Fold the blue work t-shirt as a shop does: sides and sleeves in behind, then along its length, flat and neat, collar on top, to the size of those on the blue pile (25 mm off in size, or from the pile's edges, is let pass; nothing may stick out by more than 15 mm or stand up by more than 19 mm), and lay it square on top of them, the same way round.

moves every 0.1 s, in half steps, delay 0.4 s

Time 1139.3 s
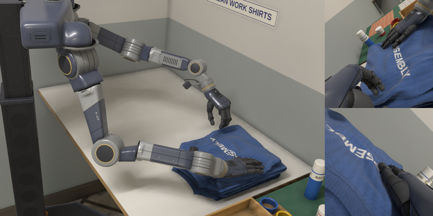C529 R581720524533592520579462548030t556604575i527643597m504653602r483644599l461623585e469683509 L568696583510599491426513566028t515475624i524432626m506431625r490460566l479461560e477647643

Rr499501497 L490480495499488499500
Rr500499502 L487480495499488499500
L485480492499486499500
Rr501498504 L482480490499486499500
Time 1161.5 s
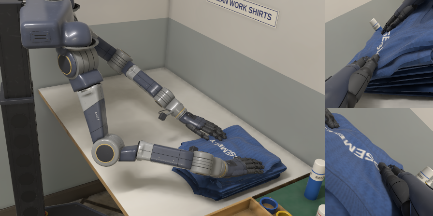C529 R581720524533592520579462548030t556604575i527644597m504653602r482645597l461623585e469683509 L553720581532594486414535538030t556396575i527356596m504346600r483355597l460377585e463665656

Lm500502503r500502502
Rr500499502 Li500501502m500502503
Lm500503503r499502502
Li500502502m500501501
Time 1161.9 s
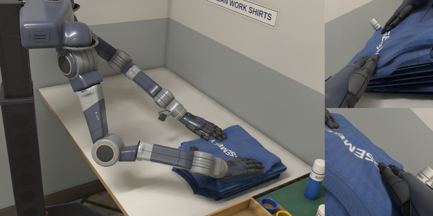C529 R581720524533592520579462548030t556604575i527644597m504653602r482645597l461623585e469683508 L553720581532594486414535538030t556396575i527356596m504345600r483354596l460377585e463666656

Rm500497503r500499501 Lm500501501r499502503
Ri500494506r500500499 Lm500503503
Rr500499500 Lr500502503
Rr500499501
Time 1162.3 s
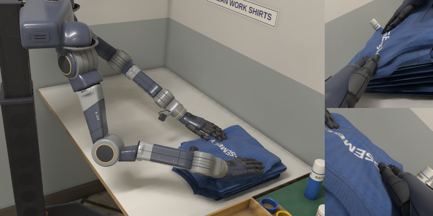C529 R581720524533592520579462548030t556604575i527644597m505654602r482645597l461623585e469683508 L553720581533593486415535538030t556396575i527356596m504346601r482355597l460377585e463666656

Rr500498502 Lm500503503
R496504501 L499500501
R497496503 L499492501
R497488503 L497486503m500503503
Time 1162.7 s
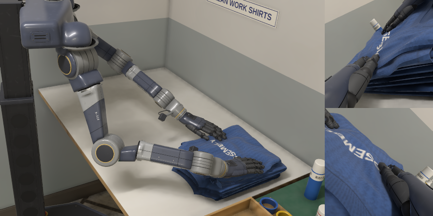C529 R581720524533592520579462548030t556604575i527643597m504653602r482645597l461623585e469683509 L553720581533593486415536538029t556396575i527357597m504346601r482355597l460377585e463666656

R496482501e505492487 L496480501
R497476500i501497503m500499501 L497476500i500499500m500501502
R497470500i501499501r500501499 L497472500i500499499m500499499r500499499
R497466503m500502498 L499470501m500498498r500499498
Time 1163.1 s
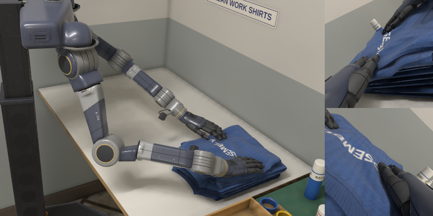C529 R581719525532593519579463548028t556604575i527642598m504652603r482644598l461623585e469683508 L554719581532594486414535538028t556396575i527357597m504348603r482356599l460377585e463665656

R499464501i500503497m500502497 L497470503500498500500i500499498
R499462501i499504496 L494468500i500498497
R497462500m500501499 L494466497500496503500m500499499
R496462501 L494464497500494503500
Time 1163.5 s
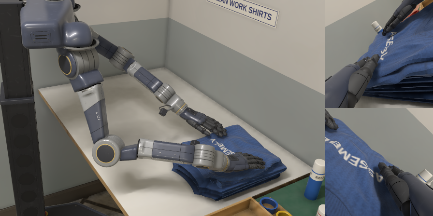C529 R581714524531593519580464548026t556604575i527639601m504651605r482644598l461623585e470682507 L553714581531594486414534538028t556396575i527357598m504349604r482356599l460377585e464663658

R499462501i500501499 L492464494e511484500
R497460500500496500500 L490466493501496501500e511484500
R497460500500492500500 L490466493501494501500e510488496
R496462498499490501500 L487466493501494501500e509490495
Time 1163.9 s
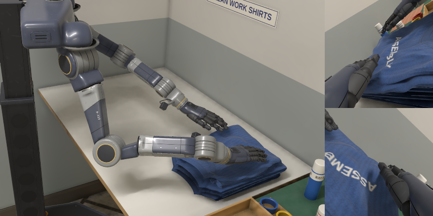C529 R581707524530593518580464548029t556604575i527643598m504653602r482645597l461623585e470681505 L553707581531594487413533536028t556396575i527359600m504347602r482356597l460377585e465661659

R493460496497490503500 L487466493501492501500e510490493
R490460495499488501500 L489466491500492503500e512490492
R489460494499488501500 L488466490500492503500e510490490
R487460493499488501500 L485466490500492503500e510488488
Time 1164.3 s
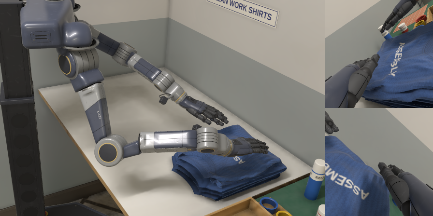C529 R581698524529594519578465552030t556604575i527644597m504653602r482645597l461623585e472679503 L551700579530595489411532533028t556396575i527359600m504347602r482356597l460377585e467658659

R485460492499488501500 L483466488501492501500e512488486
R482462490497490503500 L483468488501492501500e513488485
R481464488497490503500 L483468485501492501500e513486485
R479462487500488503500 L483468485500492503500
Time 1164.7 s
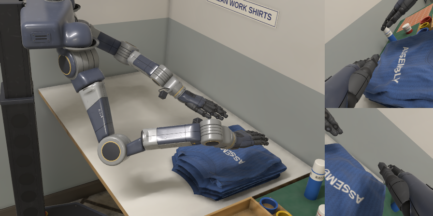C529 R579690523526594520574467559030t556604575i527644597m504653602r482645597l461623585e475676499 L549693577529595491409530527028t556396575i527359600m504347602r482355597l460377585e469656658

R479464487500488503500 L481468485500492503500
R478466485499490501500 L479470484501494501500
R476468484499490501500 L482472484501494501500
R476468484499490501500 L481472482500492503500
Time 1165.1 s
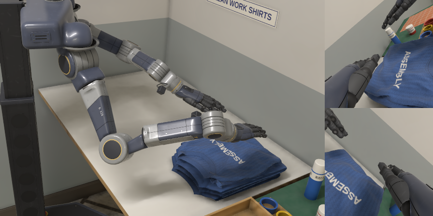C529 R576682520523595521569469565030t556604575i527644597m504653602r482645597l461623585e477672496 L546686574528596493407529521028t556396575i527359600m504347602r482355597l460377585e472654655

R476470484497490503500 L479474484500492503500
R475470485497490503500 L479476484501494501500
R476472484499492501500e501482480 L481476485501494501500
R476474484499492501500 L481478485501494501500
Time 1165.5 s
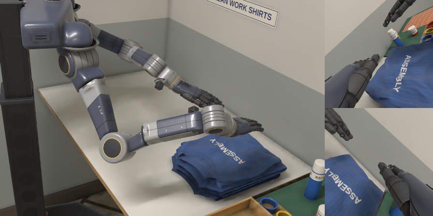C529 R571675516520595522564470571030t556604575i527644597m504653602r482645597l461623585e478669492 L543680571527596495405527516028t556396575i527359600m504347602r482355597l460377585e474651651

R475478485499492501500 L482480484500494500500
R476478484500492503500 L483482485500494500500
R478480485500494503500 L482484487500496503500
R481482488499494501500 L483484488500496503500e508484485
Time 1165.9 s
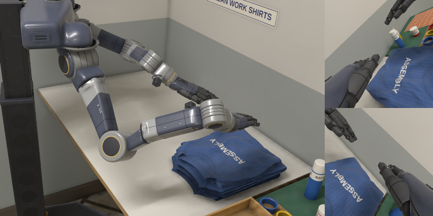C529 R567669513518596521559472576030t556604575i527644597m504653602r482645597l461623585e479665488 L539675567525597497404526511028t556396575i527359600m504347602r482355597l460377585e476649646

R480484491499494501500 L483486488
R485488492 L489490494500498500500
R492492497500498500500 L494496497500498500500
L497498500
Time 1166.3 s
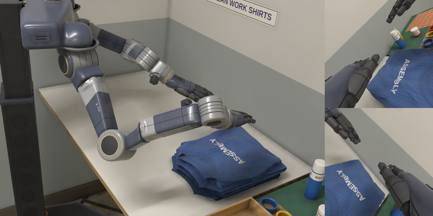C529 R562665509515596522556473579030t556604575i527644597m504653602r482645597l461623585e478663486 L535671563524597498403524508028t556396575i527359600m504347602r482355597l460377585e478647642

hold
hold
L503502503
L508506503500502500500
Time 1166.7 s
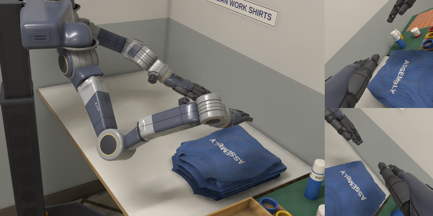C529 R560663507514597522554474580030t556604575i527644597m504653602r482645597l461623585e478661484 L534670562524597498403524506028t556396575i527359600m504347602r482355597l460377585e479645640

L513510505500502497500
L517512506500502497500
L518512505500502497500
L520512503499504499500
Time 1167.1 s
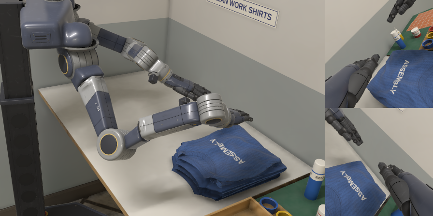C529 R560663507514597522553474580030t556604575i527644597m504653602r482645597l461623585e478661484 L535670562524597498403524506028t556396575i527359600m504347602r482355597l460377585e479645640

L523516504499504499500
L524516505500502497500
L522518506499502496500
L522520506499504496500
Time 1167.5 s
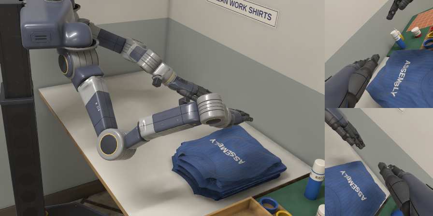C529 R560663507514597522553474580030t556604575i527644597m504653602r482645597l461623585e478661484 L539673563526597498404526508028t556396575i527359600m504347602r482355597l460377585e478646640

L524522505
L527522505500504497500e500500500
L525522504499504496500e499500501
L525522506499504496500
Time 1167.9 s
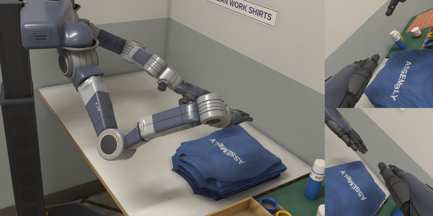C529 R560663507514597522553474580030t556604575i527644597m504653602r482645597l461623585e478661484 L545677563527596497404527510028t556396575i527359600m504347602r482355597l460377585e477648641

L524526505499504496500
L524528505
L524528505499504496500
L524526505499504496500
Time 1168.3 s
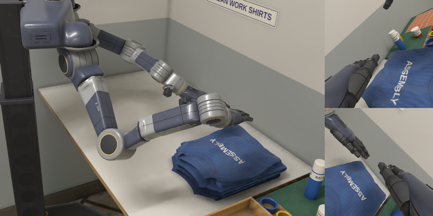C529 R560663507514597522553474580030t556604575i527644597m504653602r482645597l461623585e478661484 L551682564529596496405529513028t556396575i527359600m504347602r482355597l460377585e477648641

L522528506499504496500
L523528504499504496500
L523530504499504496500
L521530505499504496500
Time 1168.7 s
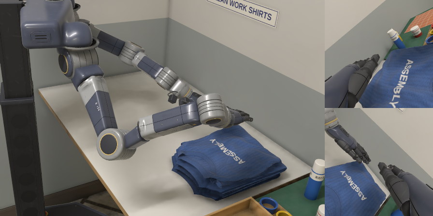C529 R560663507514597522554474580030t556604575i527644597m504653602r482645597l461623585e478661485 L557689565531595495406532516028t556396575i527359600m504347602r482355597l460377585e476650641

L520528506499504496500
L520528503500504497500
L520530503500504497500
L520530503499504496500
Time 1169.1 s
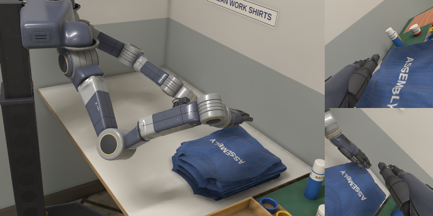C529 R560663507514597522553474580030t556604575i527644597m504653602r482645597l461623585e478661485 L563696566533594493408534518028t556396575i527359600m504347602r482355597l460377585e475652639

L518530505497504497500
L518530505497504497500e502498479
L515530505499504496500e502498479
L511528503499504496500
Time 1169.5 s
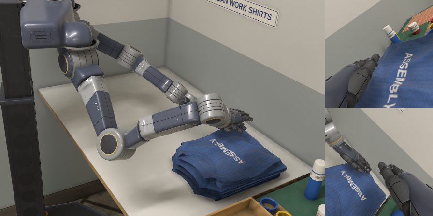C529 R560663507514597522553474580030t556604575i527644597m504653602r482645597l461623585e478661485 L568703566535593492409536522028t556396575i527359600m504347602r482355597l460377585e475654636

L506528503
L501528501499502499500
L499526501
L499526501
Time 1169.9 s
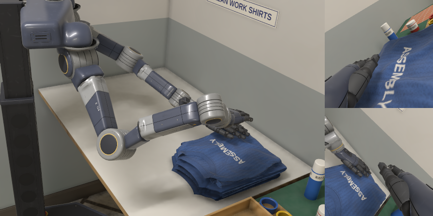C529 R560663507514597522554474580030t556604575i527644597m504653602r482645597l461623585e478661485 L572710567537593490411538524028t556396575i527359600m504347602r482355597l460377585e475654633

L497524500
L496524501
L496522504
L494520503
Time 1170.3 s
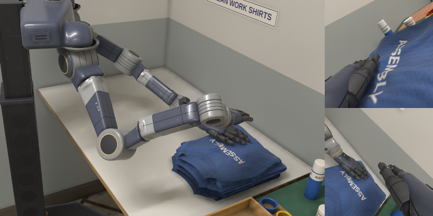C529 R560663507514597522553474580030t556604575i527644597m504653602r482645597l461623585e478661484 L573716567537592489411539525028t556396575i527359600m504347602r482355597l460377585e474655629

L496514501i501497496
R499500501 L497510503i501498497
L496508504i501498496
Li501498496m500502502r501501502
